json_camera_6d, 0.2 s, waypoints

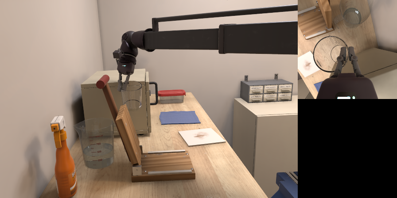R -100 -39 970, -16 97 -20, -96 -10 26, 6. Camera 434, -5 -97 -25
{"arm": {"position": [-0.100, -0.039, 0.970], "rotation": [-0.232, -0.235, -0.944, -0.960, -0.100, 0.261], "gripper": 0.006}}

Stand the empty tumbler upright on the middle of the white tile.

{"arm": {"position": [-0.051, -0.053, 0.976], "rotation": [-0.285, -0.324, -0.902, -0.940, -0.091, 0.329], "gripper": 0.000}}
